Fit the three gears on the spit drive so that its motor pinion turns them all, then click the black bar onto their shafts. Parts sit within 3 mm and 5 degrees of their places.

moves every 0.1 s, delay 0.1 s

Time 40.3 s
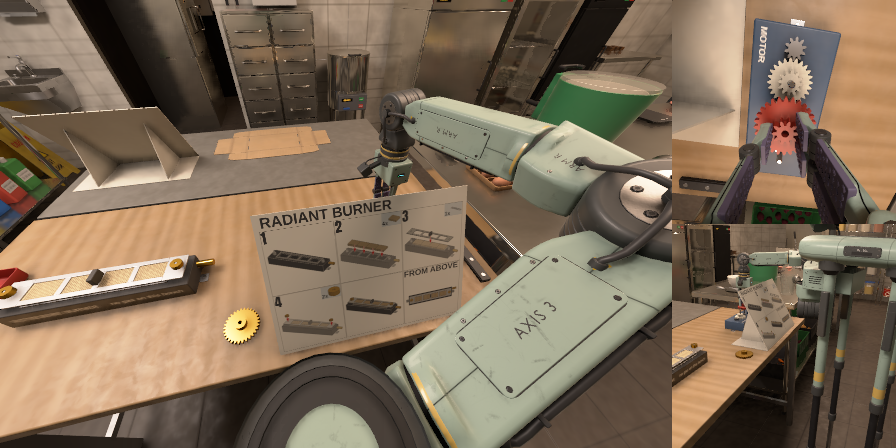C545 R532602367500600500465500594025e569539285

R500506500e503507501
R501506500e503506501
R500506500e503506501
R500506500e503507501
R500506500e503507501
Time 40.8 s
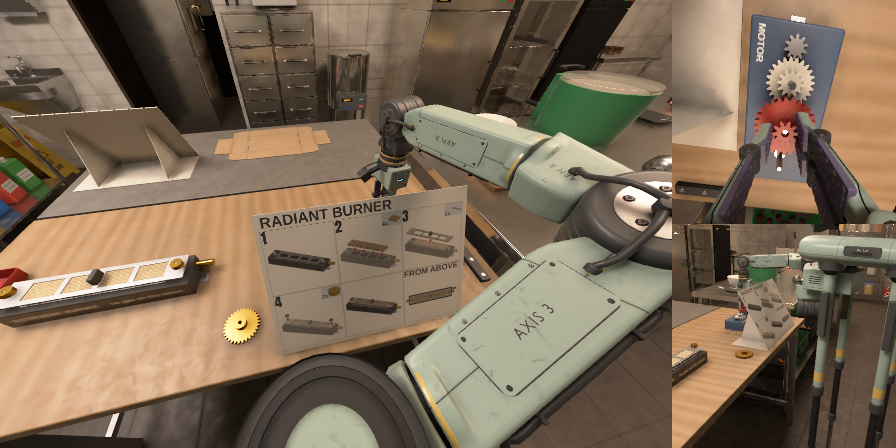C545 R531605367500600500465500594025e571542286

R500506500e503507501
R500506500e503506501
R500506500e503507501
R501505500e502507502
R501506500e502507501
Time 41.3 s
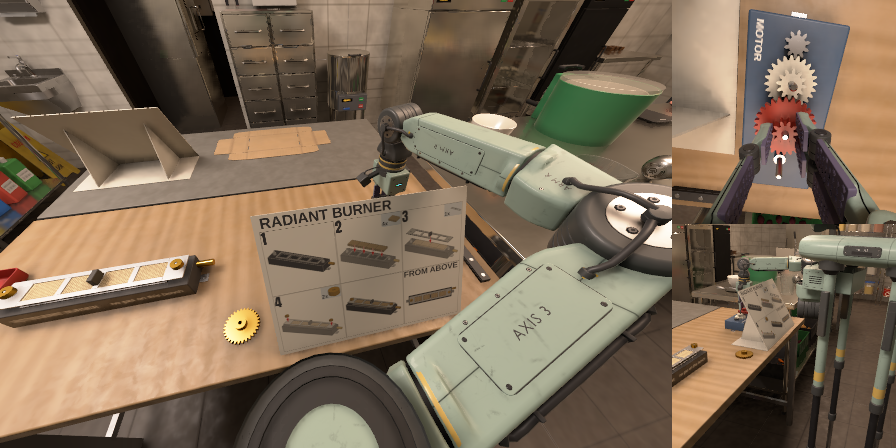C545 R532608367500600500465500594025e572546287

R500506500e502507501
R500505500
hold
hold
R501501500500500500524
hold
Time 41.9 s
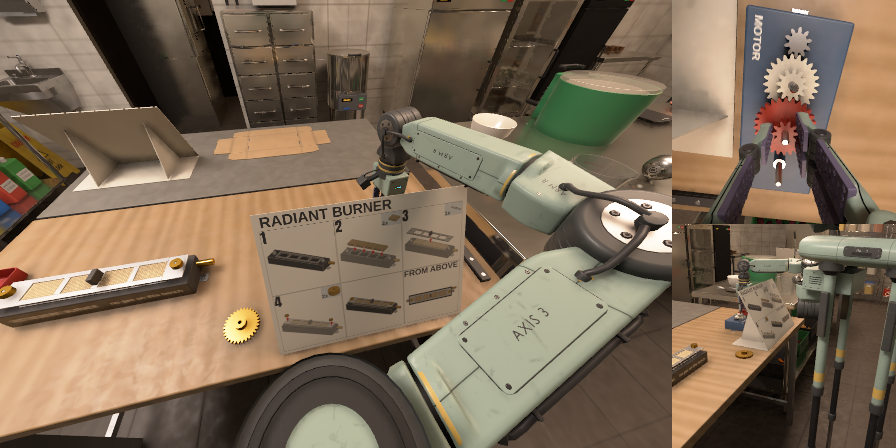C545 R531610367500600500465500594025e573548287

R500500500
hold
hold
hold
R500499500
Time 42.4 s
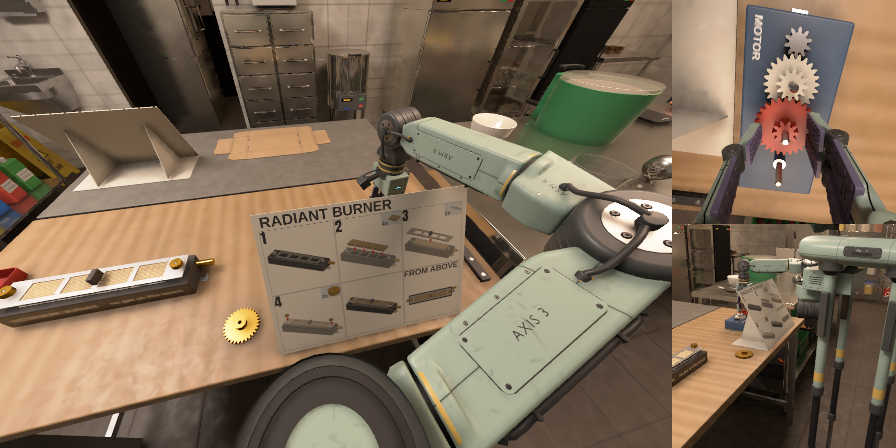C545 R532610367500600500465500594050e573548287

R500489500e502504500
R500478500e502505501
R500472500e500500501
R500472500
R500480500
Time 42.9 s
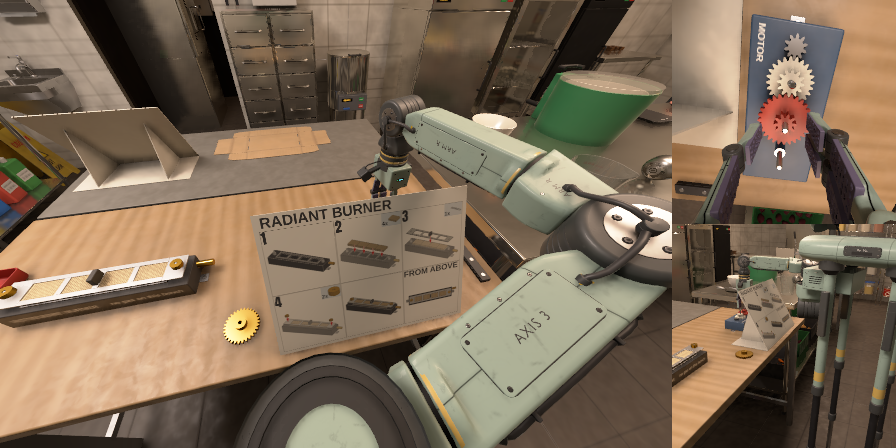C545 R532603367500600500465500594050e573549287

hold
hold
hold
hold
R496500500
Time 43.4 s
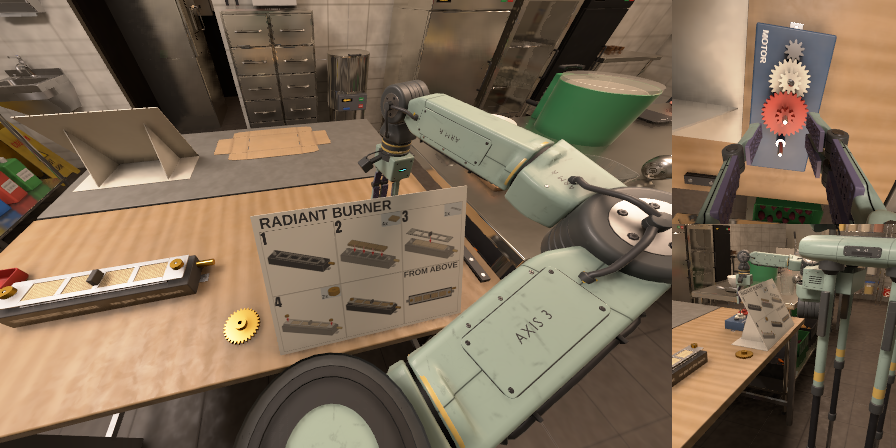C545 R532598367500600500465500594050e572547287

R485500502
R468501503501500500500
R449501502501501500500
R433502499501501500500
R420503493501501500500
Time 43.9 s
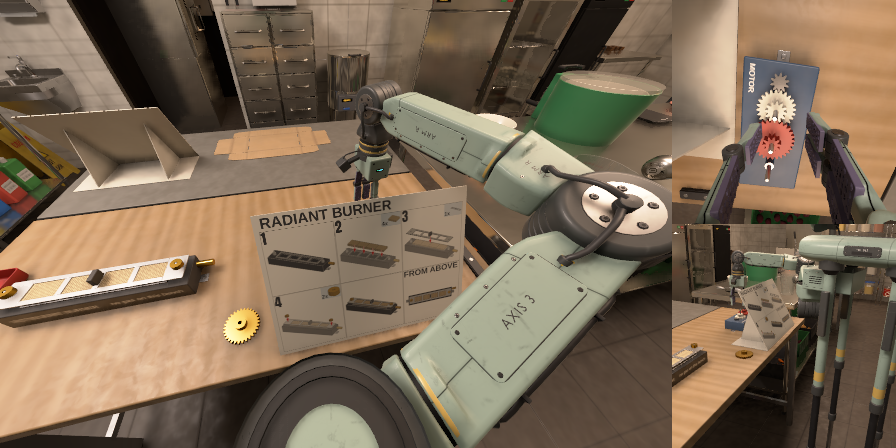C545 R516598368500600501466499594050e568546292

R409505485501501500500e466487532
R406506475501502501500e460485532
R404507464
R406508454500502502500
R414509447500503501500
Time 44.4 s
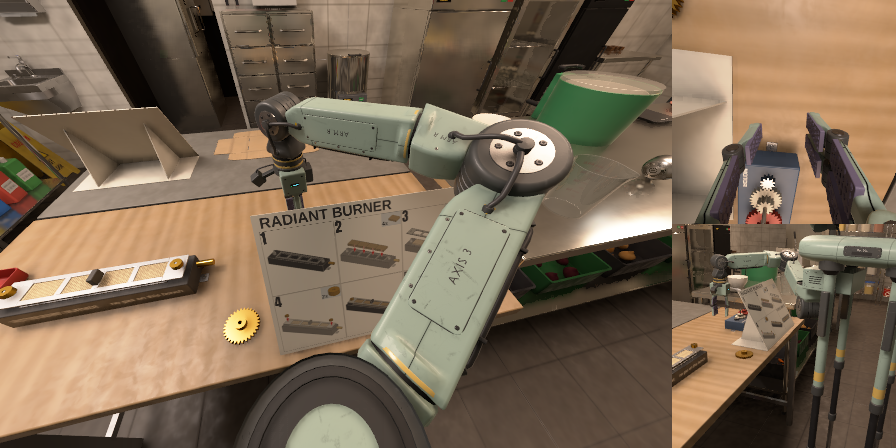C545 R469601356500600502468498595050e550539309

R424509441499503501500
R436509439499502501500
R451509443498502501500
R462508450498502501500
R472507458
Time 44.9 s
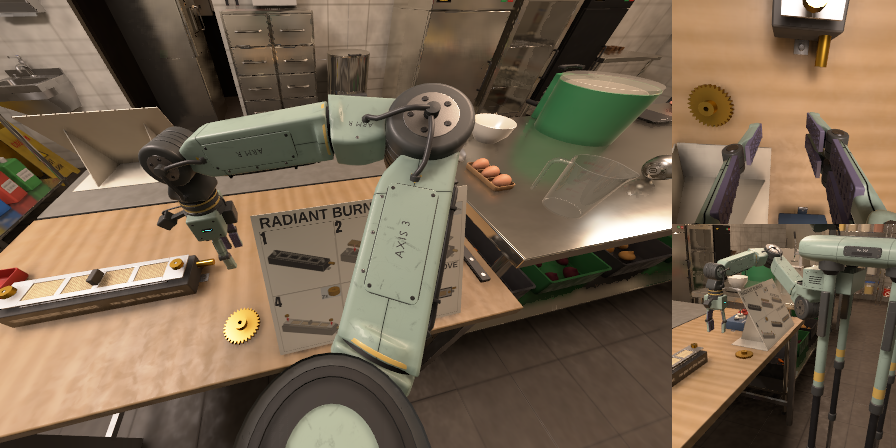C545 R435606327500600501472499596050e526533319

R483505471499501501500
R491502483
R497501493499501500500
hold
R500500500500500500500
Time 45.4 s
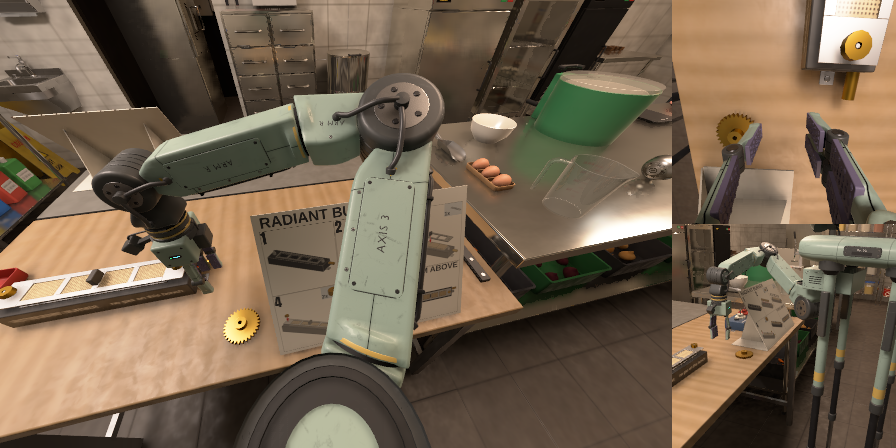C545 R429608316500600500474500597050e517531321

hold
R501500500
R504503496
R512507488e511504500
R523513477e519507498
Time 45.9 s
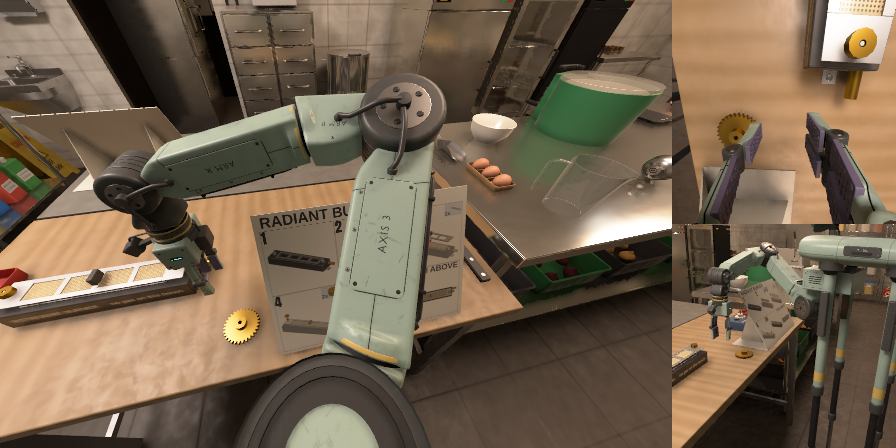C545 R430609315500600500474500597050e518531320

R531516469e525508496
R532517466e526507495
R528514470e522506495
R520510479e515504496
R509504490e507503499
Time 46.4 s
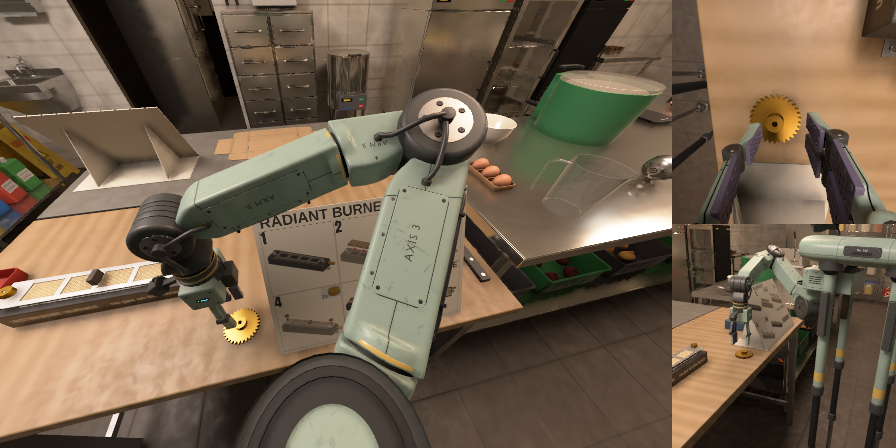C545 R445616299500600501474499596050e531534318

Re502502501
hold
hold
R500501500
R500505500
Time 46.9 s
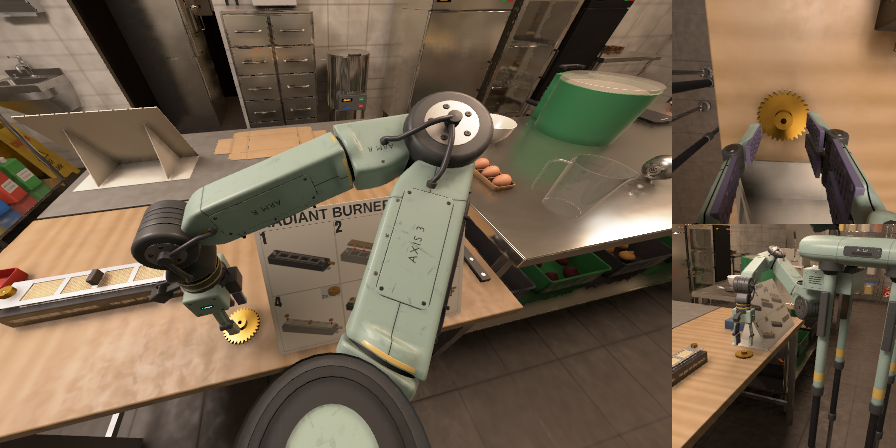C545 R445617298500600500474500597050e531535318

R500516500
R500526500
R501525499
R500513500
hold
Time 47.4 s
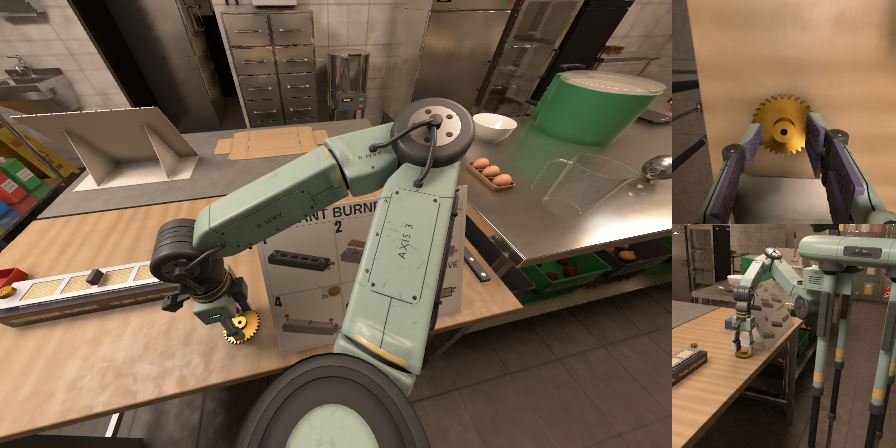C545 R446626298500600500474500597050e529537321

R500500500
hold
R500500500500500500465
R500500500
hold
hold
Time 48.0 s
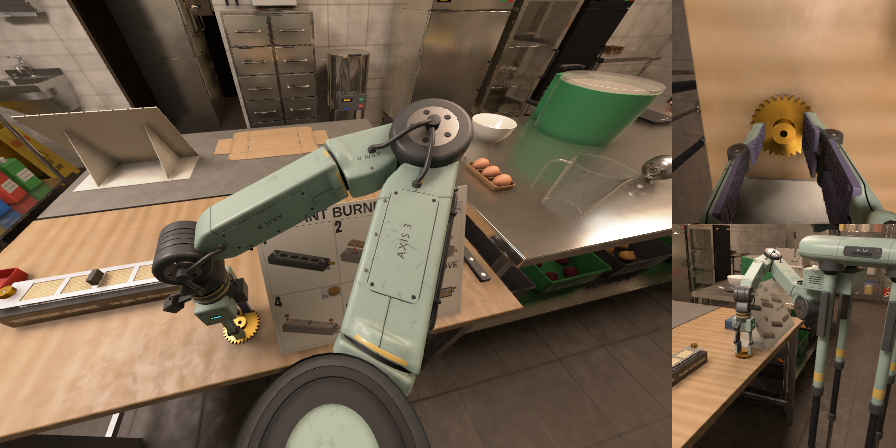C545 R445626298500600500474500597034e529538321

hold
hold
hold
hold
hold
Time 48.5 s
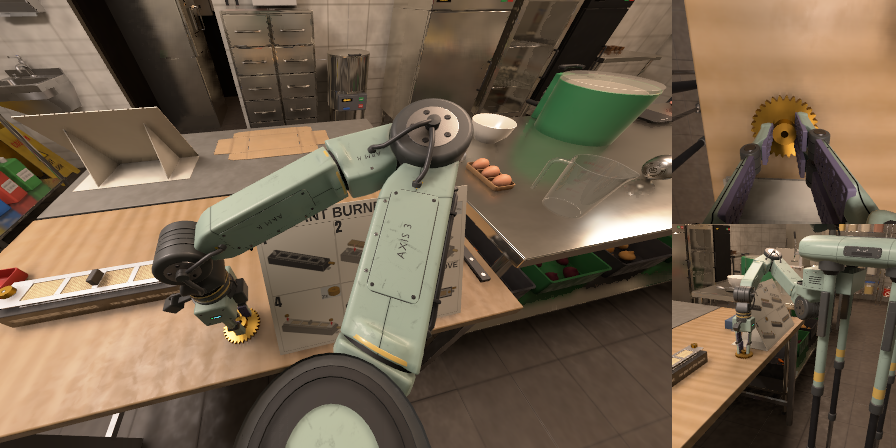C545 R445626298500600500474500597024e529538321

hold
R500499501
R496495506
R490485516501501499500
R482473528502501499500
R477460535502501499500
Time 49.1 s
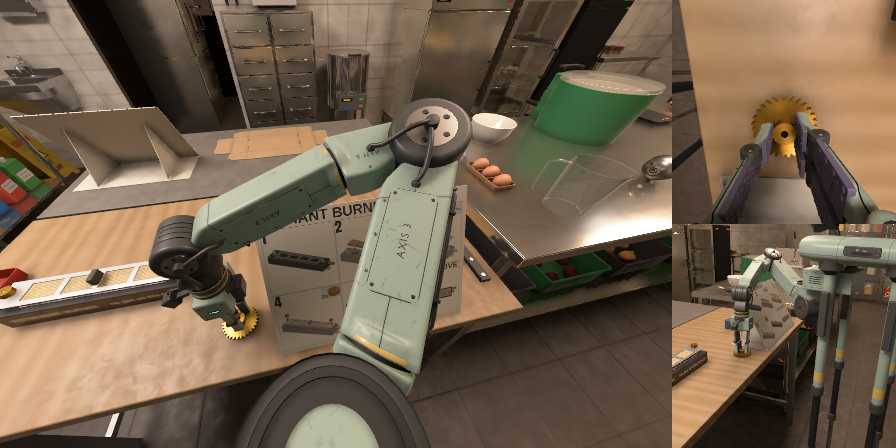C545 R443622302501600501475500597024e527536321

R474451538
R475448532
R477448527500499501500
R482455519499499501500
R489470511499499501500
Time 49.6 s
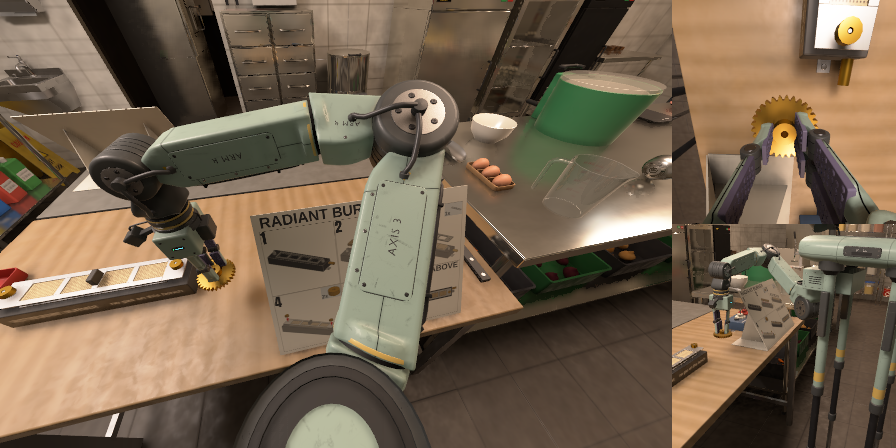C545 R432600318501600501475499597024e521532320

R494484505
R498494502500500501500
hold
hold
hold
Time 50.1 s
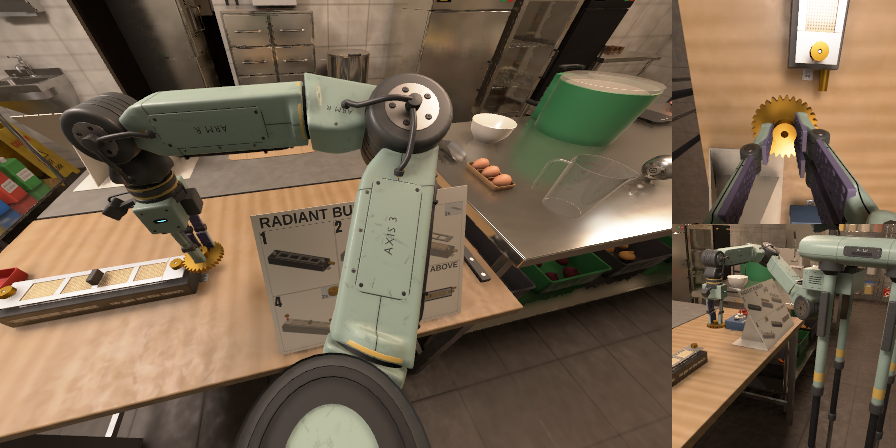C545 R428592321500600500474500597024e519531320

R501499501
R505499507e504498498
R512499518e511500497
R521498532e519502495
R533498544500500501500e528506493
R545498553e535507490
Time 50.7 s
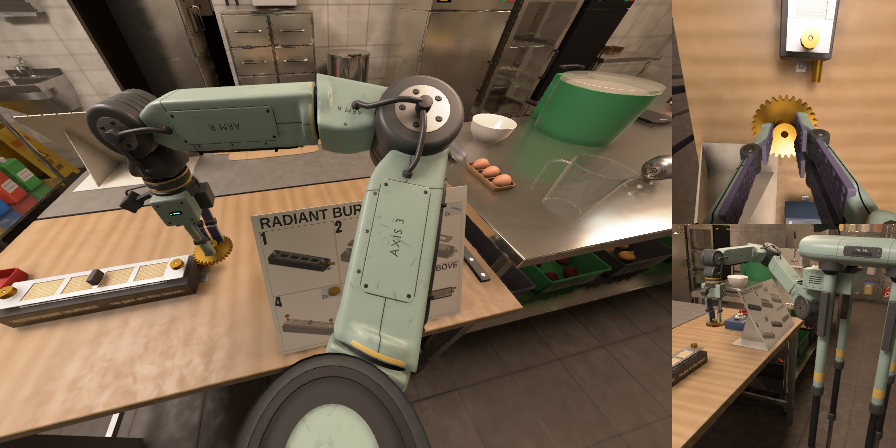C545 R435592330500600500474500597024e527532318

R558500558501500501500e540508486
R571501559e543509482
R585501557501501500500e546510477
R597502553e547510472
R605503544501501499500e545510468
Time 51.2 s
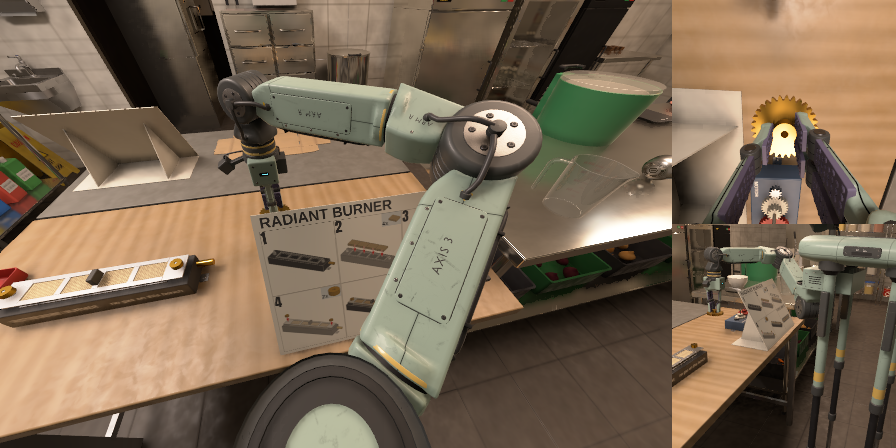C545 R470592360498600500475499597024e549537308

R608504532e542510466
R605505520500501498500e537509465
R600505510e532508466
R586505502500501498500e525507469
R572504496e520505473
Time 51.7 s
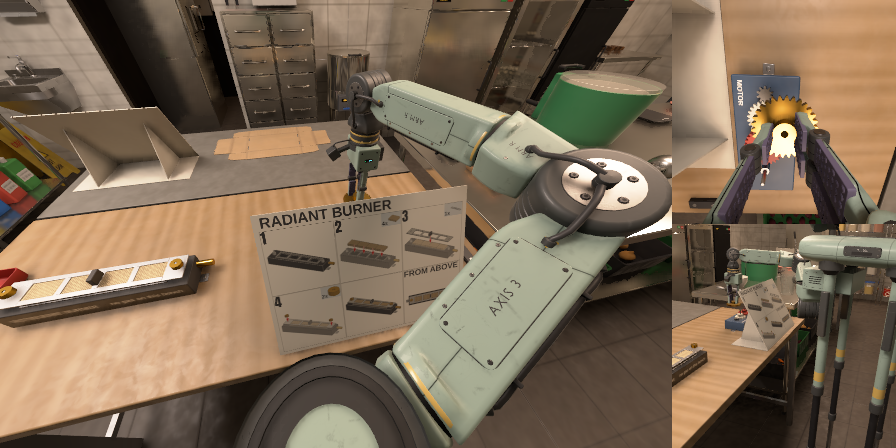C545 R518595372498600500476499597024e565542294

R553503494e514504480
R535502495499500499500e508502487
R516501497
R504499499
hold
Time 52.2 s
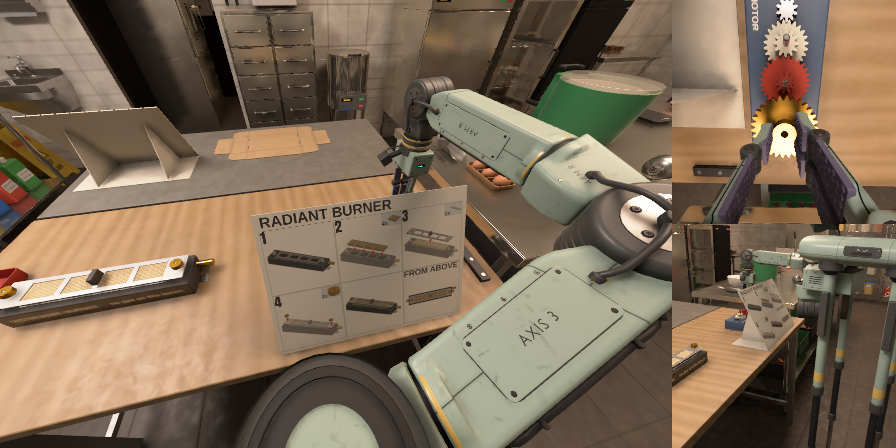C545 R544597370500600500477500597024e572544285

R499498500
hold
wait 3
R499498499
hold
hold
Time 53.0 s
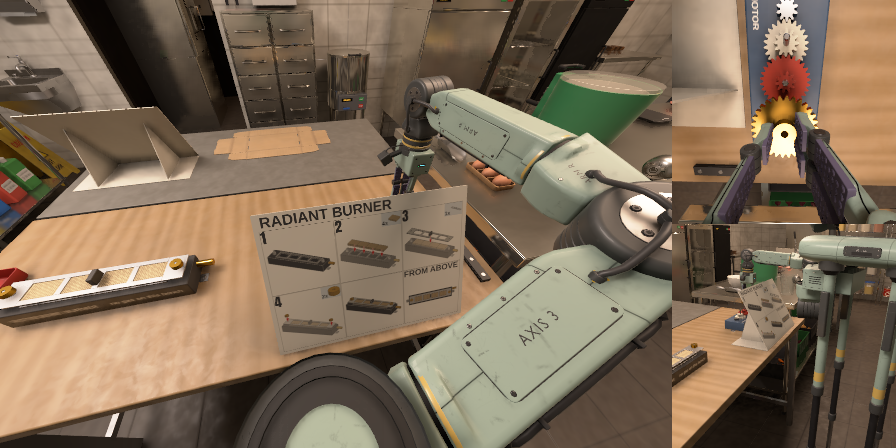C545 R544597370500600500476500597024e572544285

R500499500
hold
Re496488497
Re491478495
Re488474495
Re489479496
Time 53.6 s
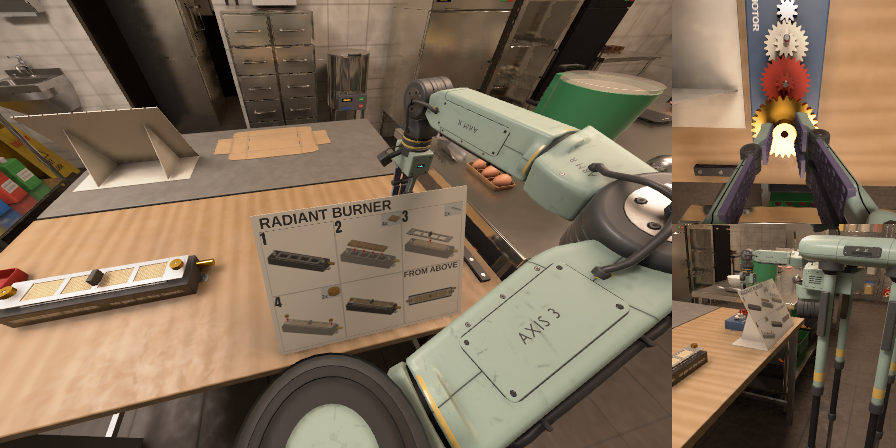C545 R543597370500600500476500597024e569537284

hold
hold
hold
R500499500
R500501500
R500504500
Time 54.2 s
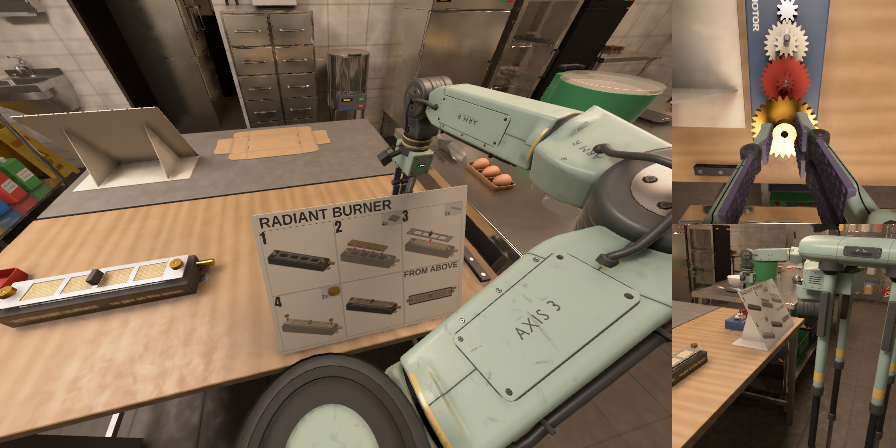C545 R543597370500600500477500597024e567534283

R500505500e504507500
R500505500e505508501
R500505500e505508500
R500505500
R500504500
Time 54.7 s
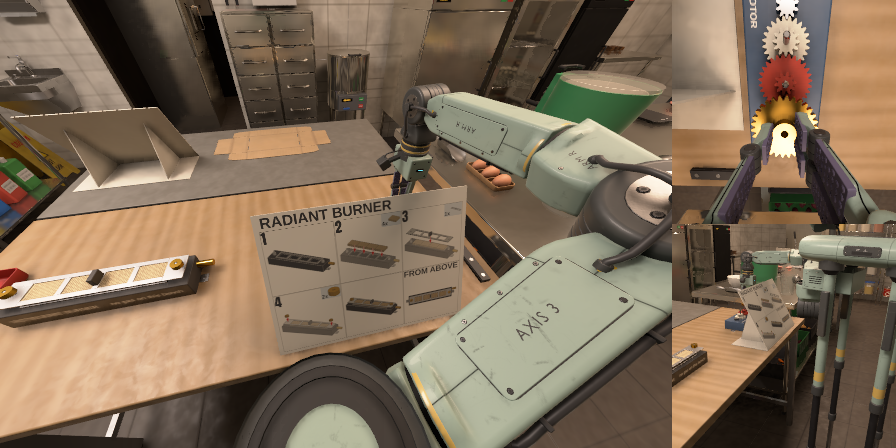C545 R543601370500600500477500597024e569538284

R500504500e503506500
R500505500e504508500
R500505500e504507500
R500504500e503506500
R500505500
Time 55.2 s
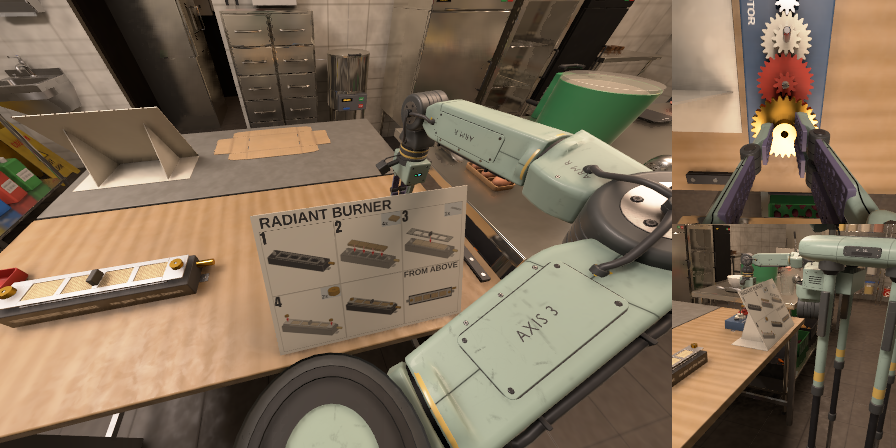C545 R543603370500600500477500597024e571541284

R500506500
R500505500
R500504500e504508500
R500504500
R500505500
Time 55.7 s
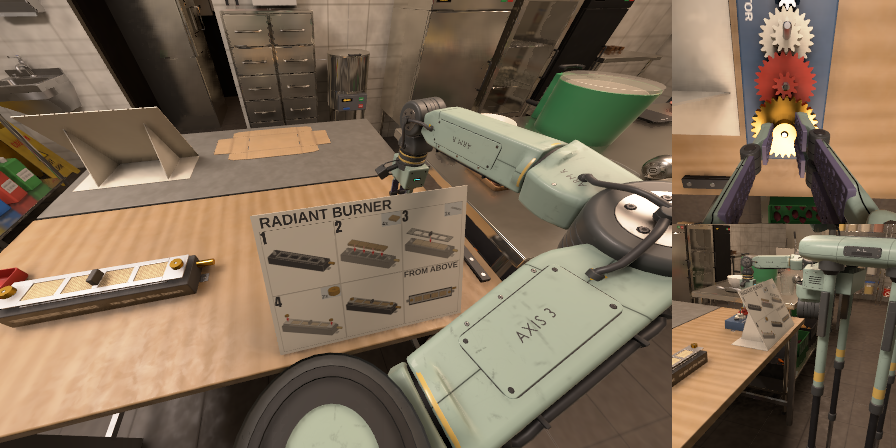C545 R543606370500600500476500597024e572544285

hold
hold
hold
R500500500500500500522
hold
hold
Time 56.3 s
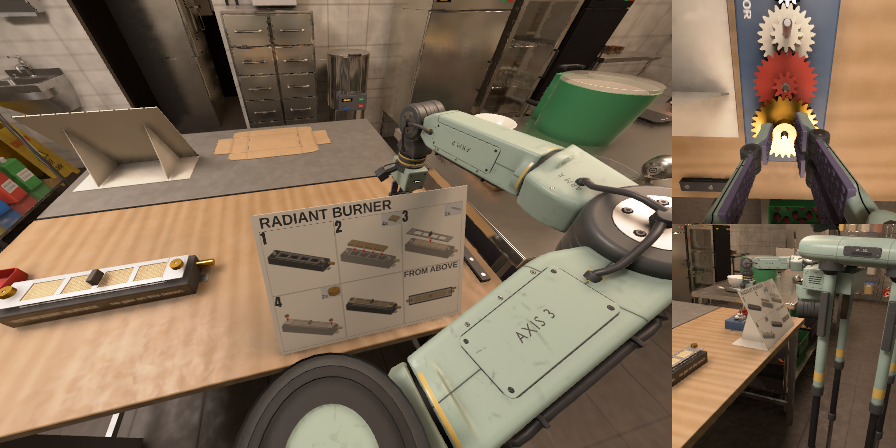C545 R543608370500600500477500597024e572545285

hold
hold
hold
R500496500e502504499
R500487500e503507500
